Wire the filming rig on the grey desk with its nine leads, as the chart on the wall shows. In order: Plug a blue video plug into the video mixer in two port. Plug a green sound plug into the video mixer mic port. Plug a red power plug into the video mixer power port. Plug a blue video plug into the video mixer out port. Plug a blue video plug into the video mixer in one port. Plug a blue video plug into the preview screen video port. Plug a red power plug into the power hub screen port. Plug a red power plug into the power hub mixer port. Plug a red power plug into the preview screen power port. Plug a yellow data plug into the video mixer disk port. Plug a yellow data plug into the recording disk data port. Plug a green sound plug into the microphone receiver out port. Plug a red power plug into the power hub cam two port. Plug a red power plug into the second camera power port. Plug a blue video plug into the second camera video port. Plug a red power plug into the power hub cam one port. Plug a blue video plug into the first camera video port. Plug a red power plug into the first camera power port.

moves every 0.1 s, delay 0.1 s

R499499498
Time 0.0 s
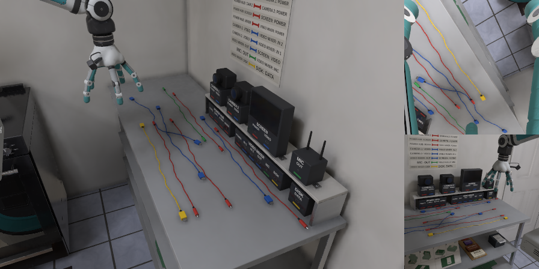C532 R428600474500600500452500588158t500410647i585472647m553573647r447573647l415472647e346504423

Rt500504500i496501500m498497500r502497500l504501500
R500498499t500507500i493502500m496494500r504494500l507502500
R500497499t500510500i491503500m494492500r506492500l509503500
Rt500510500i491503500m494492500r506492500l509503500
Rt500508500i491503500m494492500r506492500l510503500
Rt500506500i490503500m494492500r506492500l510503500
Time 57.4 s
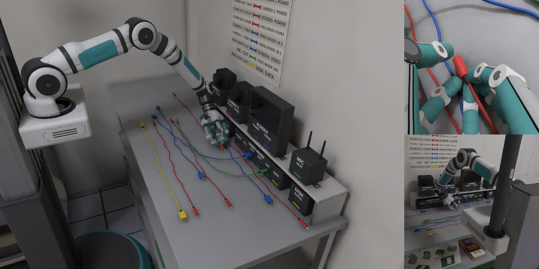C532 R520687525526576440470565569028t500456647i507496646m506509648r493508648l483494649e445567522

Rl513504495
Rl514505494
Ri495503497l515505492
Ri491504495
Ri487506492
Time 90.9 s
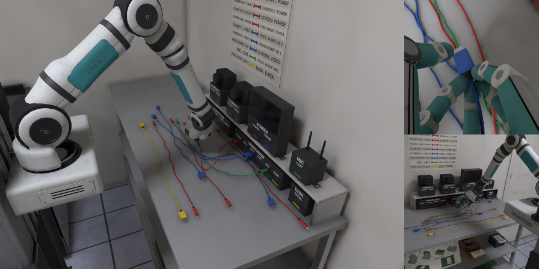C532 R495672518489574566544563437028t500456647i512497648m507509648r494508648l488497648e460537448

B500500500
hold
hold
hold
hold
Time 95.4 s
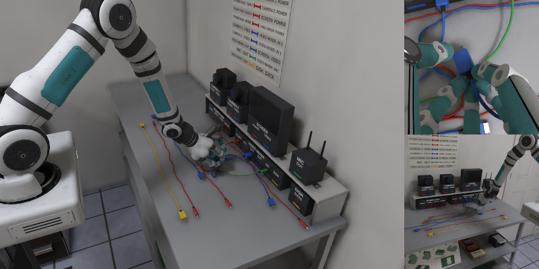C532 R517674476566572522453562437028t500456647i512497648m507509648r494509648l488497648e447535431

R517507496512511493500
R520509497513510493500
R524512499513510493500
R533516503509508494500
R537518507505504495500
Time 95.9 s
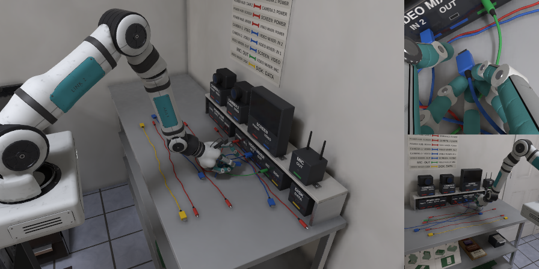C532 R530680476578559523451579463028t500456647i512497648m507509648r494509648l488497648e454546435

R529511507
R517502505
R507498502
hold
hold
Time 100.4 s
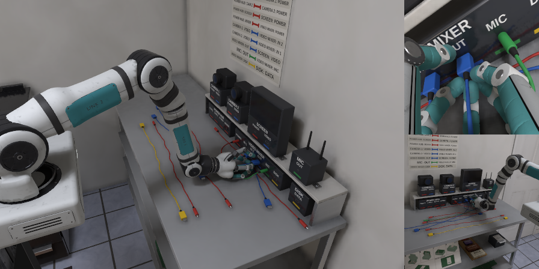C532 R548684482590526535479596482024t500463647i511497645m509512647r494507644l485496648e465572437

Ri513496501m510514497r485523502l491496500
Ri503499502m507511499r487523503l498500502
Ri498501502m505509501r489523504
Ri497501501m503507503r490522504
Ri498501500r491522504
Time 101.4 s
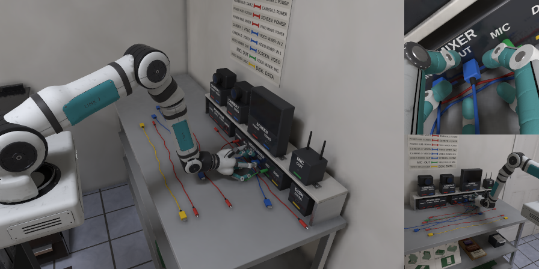C532 R547680481589528535477596483062t500465647i532489647m524534646r474530646l468489646e465568437

R474488493485493498500m507510499r490529496
R471486493472488499500i505498500m504505500r493522498
R470487494467485500500m498496501r497515499
R471487496467482500500m495492501r500506501l499500500
R473486497469480499500m495492501r503497503
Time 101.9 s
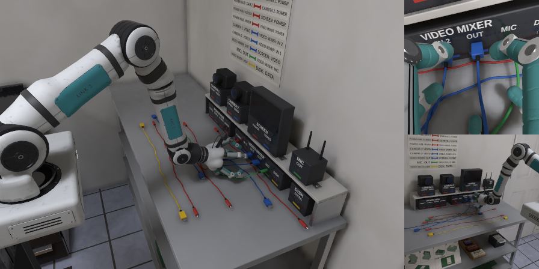C532 R533674479583541538486581443094t500456647i542486647m530542646r464559643l458486646e459553435

R475487497470480498500r505491503
R475490497471479498500r506487503
R475491498472478498500r506486502
R476491498472477498500r505487501
R478492498473476498500r504490500
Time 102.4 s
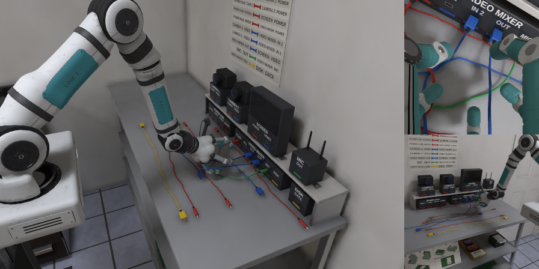C532 R519669478570559541521537410078t500456647i542486647m526536647r472543647l458486646e451537429

R480494498474475497500r503492499
R481495498475475497500
R482496498476474497500r500499500
R483496498477473497500
R484497498478472497500r499501500
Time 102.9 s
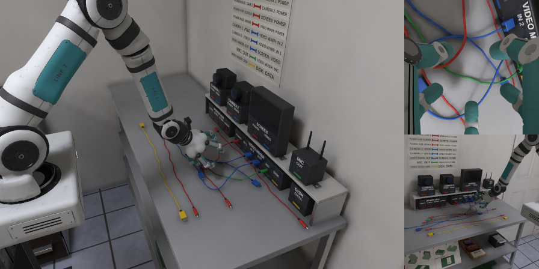C532 R508667477556573539565491424072t500456647i542486647m526536647r475535647l458486646e445528424

R485498498479471496500
R486499498480471496500
R487498498480471497500
R489499498481470497500
R491500499482470498500
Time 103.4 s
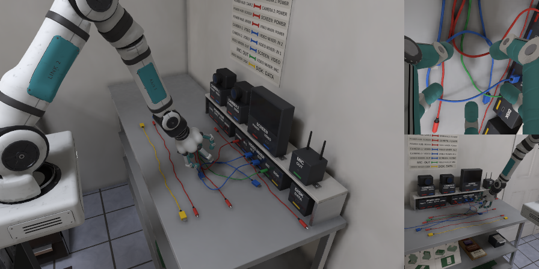C532 R500666476542584535591464478072t500456647i542486647m526536647r474535647l458486646e441523421

R493500498486476498500
R496500499490482499500
R497500499492485499500
R497500499494489499500
R497500499496492500500
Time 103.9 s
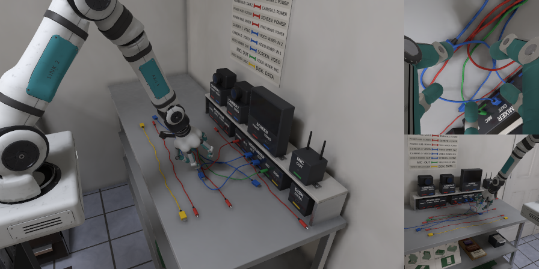C532 R497667475532590530589461523072t500456647i542486647m526536647r474535647l458486646e440523420

R498500499497494500500
R499500498497494500500
R500500498497494500500
R500500499497494499500
R499500499497494499500
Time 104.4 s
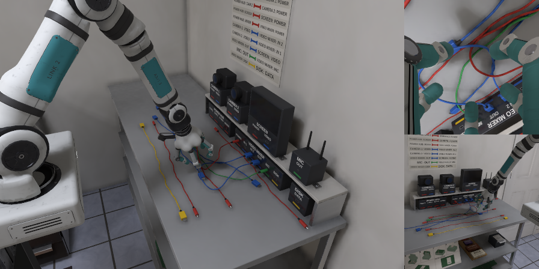C532 R496668475529591529585462536072t500456647i542486647m526536647r474535647l458486646e441523420

R498499499497494500500
R498499499497494500500
R499499499497494499500
R499500498497494499500
R499501499495488500500
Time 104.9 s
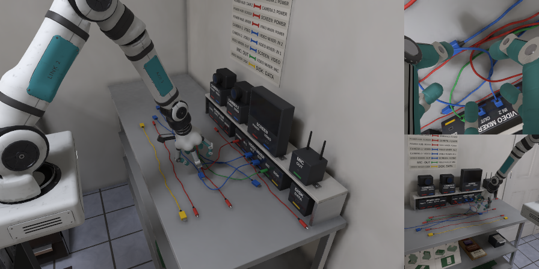C532 R496668475526593526580464548072t500456647i542486647m526536647r474535647l458486646e441523421

R499502500490477500500
R499504500488469500500
R500505501488466500500
R501506502488466501500
R502506503488466501500
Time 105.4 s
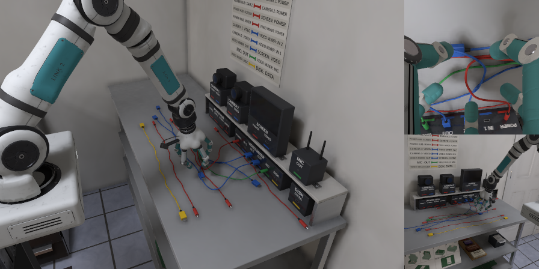C532 R495671476516597518544477587072t500456647i542486647m526536647r474535647l458486646e443526423

R502507503489466502500
R503508503490466503500
R504509504491466503500
R504511505491466504500
R503512503493473503500
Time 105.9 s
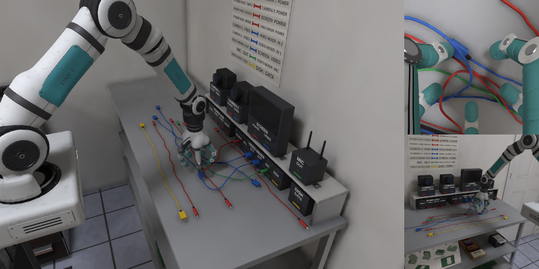C532 R497676478504600504481496598072t500456647i542486647m526536647r474535647l458486646e448533428

R501512501
R499509499500497500500
hold
hold
hold
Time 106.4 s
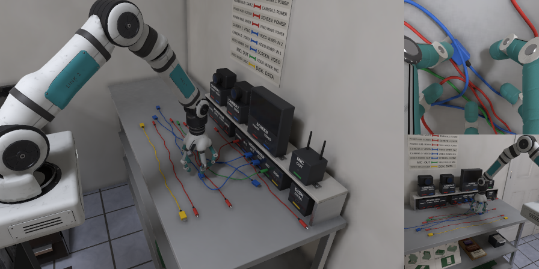C532 R497681479501600500464500593072t500456647i542486647m526536647r474535647l458486646e451539432

Ri492503502m494491500r507491500l508503502
hold
Ri492503502m493490500r507491500l508503502
Ri489504500m495493500r505493500l510503501
Ri488504499r503496500l511503499
Ri487504498l513504498
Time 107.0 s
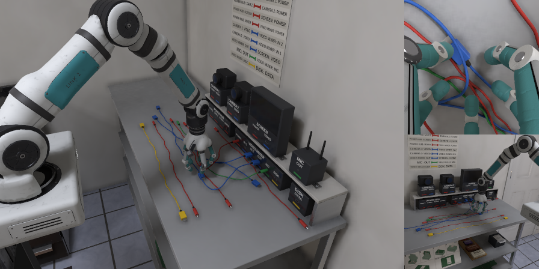C532 R497681479501600500464500593056t500456647i533490649m518526647r482525647l467490649e451539432

Ri491503498
hold
hold
R502507497501499501500
R504515496502498502500
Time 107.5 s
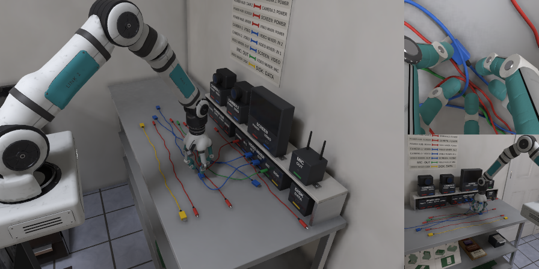C532 R497681479501600500464500593052t500456647i520494647m517523647r483523647l480493647e451539432

R503515497
R501509499
R500506498
R500506496
hold
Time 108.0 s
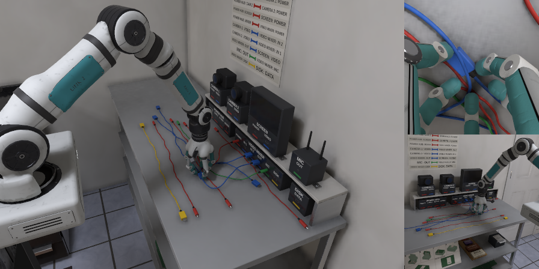C532 R499687478499600502462498593052t500456647i520494647m517523647r483523647l480493647e454544433

hold
hold
hold
R499501498502500501500
R499501497504500502500
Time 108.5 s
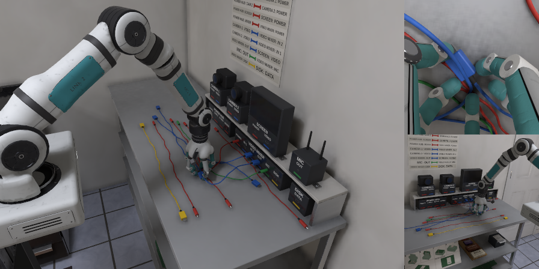C532 R499688478500600502462498593052t500456647i520494647m517523647r484524647l480493647e454544433

hold
R499500498
hold
hold
hold
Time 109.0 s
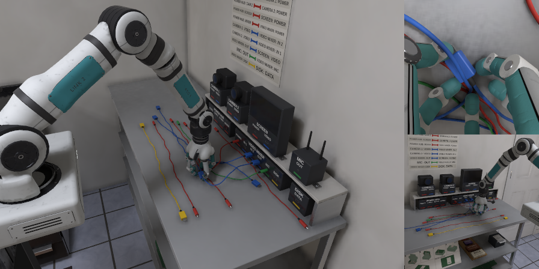C532 R499688478498600506462494592053t500455647i520494647m517523647r483524647l480493647e455544432

Rm494492500r505492500
Rm495493501r505493501
Rm495493501r505493501
Rm495493500r505493500
Ri499500499m495493500r505493500
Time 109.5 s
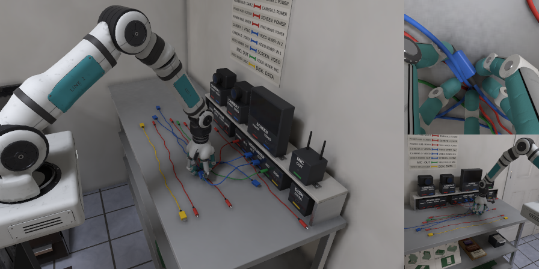C532 R499687478498600506462494592044t500455647i520494647m512516648r486521649l480493647e455544432

Rm495492499r505493500
Rm495493498r506491499
R498503497i499499499r507489497
Rr508488495
hold
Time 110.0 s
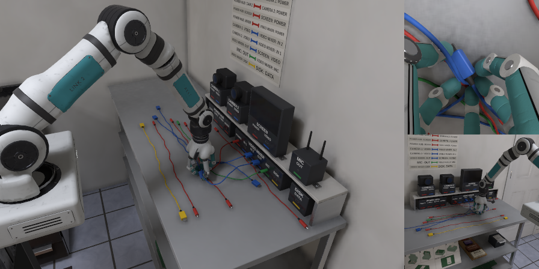C532 R499687478499600507462493592033t500455647i519493646m505508647r489516651l480493647e455543432

Ri501500501
Ri501501501
hold
hold
R498500497501500501500
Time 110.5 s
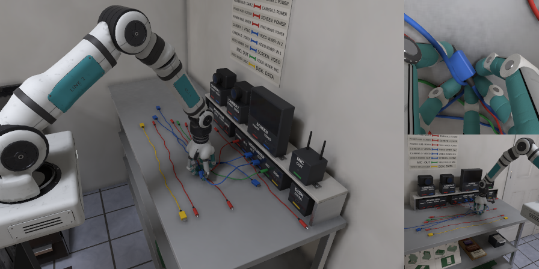C532 R499687478498600506462494592029t500455647i520494647m505507647r492511649l480493647e455544432

R498498497
R499498497501500501500
hold
hold
hold
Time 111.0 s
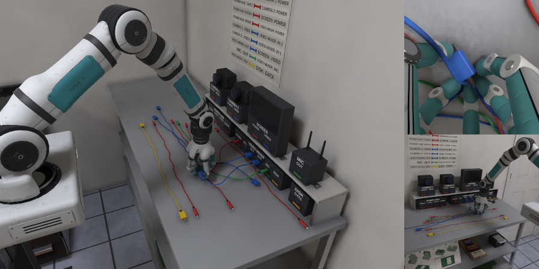C532 R499687478497600508462492592027t500455647i520494647m505506647r493508648l480493647e455543431

hold
hold
hold
hold
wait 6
R498500500494500498500
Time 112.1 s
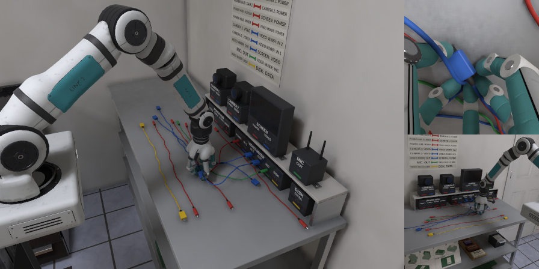C532 R499687478497600508462492592027t500455647i520494647m506507647r493508647l480493647e455543431

R498501501488500496500
R498502502486500495500
R499501501485500494500i499499500
R499501501484500494500
R498501501483500494500
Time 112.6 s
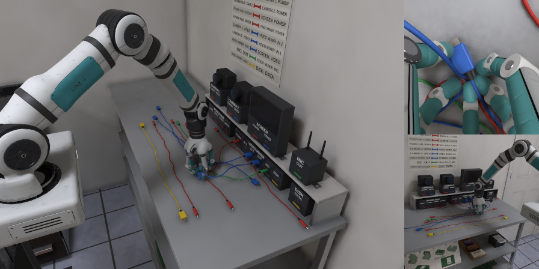C532 R499688478506599485463516591026t500455647i520494647m506506647r494507647l480493647e452547437

R498500501482500493500
R498500501482500493500
R499500501483500494500
R499500501483500494500
R498500502482500493500
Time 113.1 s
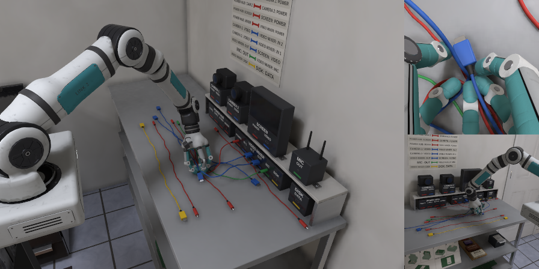C532 R498687479518587455467549581026t500456647i519493647m506506647r493507647l480493647e447557448

R498499502484500494500
R498499501490500496500
hold
hold
hold
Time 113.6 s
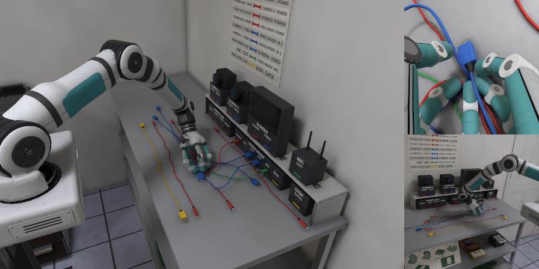C532 R498687479525576439472566570026t500456647i519493647m506506647r493507647l480493647e444569454

hold
hold
hold
hold
R500499498501500501500
R500499497507500503500
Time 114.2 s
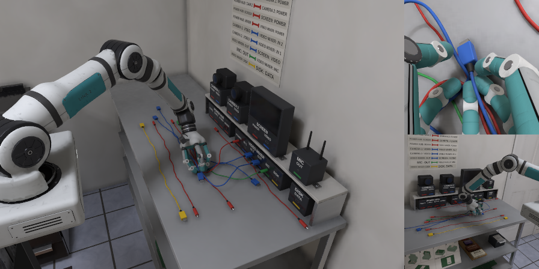C532 R498687480525576440471565570026t500456647i519493647m506506647r493507647l480493647e444569454

R501498496514500505500
R501498495517500506500
R500498495518500506500
R500499496518500506500
R501499496517500507500
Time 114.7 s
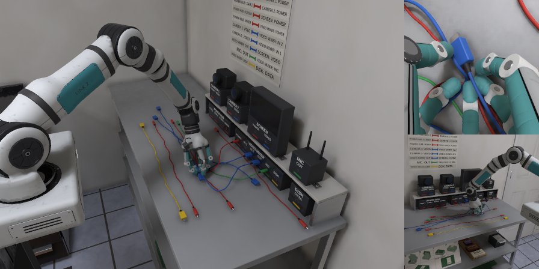C532 R498688479516591462465541584026t500456647i519493647m506506647r493507647l480493647e447557447

R501499496517500507500
R501499496517501506500
R500498496516501506500
R500496496516500506500
R500494496515500506500
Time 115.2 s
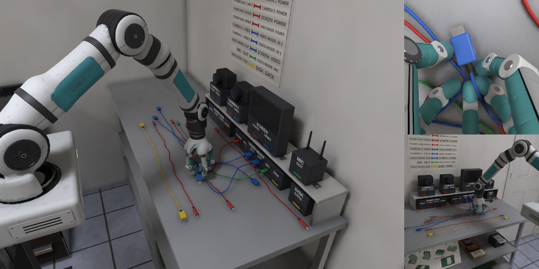C532 R498688478503600492463509592026t500456647i519493647m507507647r493507647l480493647e452547437

R501495496514500505500
R501497498509500503500
hold
R499499499
hold
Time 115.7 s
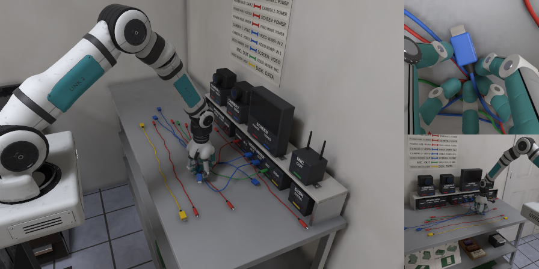C532 R499686478497600508463492592026t500456647i519493647m507506647r493507647l480493647e455543431

hold
hold
Rm504508501r496508501
hold
Rm504508501r496508501
Rm505507500r495507500
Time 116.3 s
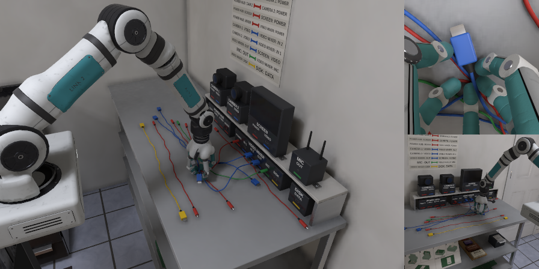C532 R499686478497600508463492592033t500456647i519493647m509511648r491511647l480493647e455543431

Rm505507500r495507500
Rm505507500r495507500
Rm505507499r495507499
Rm505507499r495507499
Rm505507499r495507500
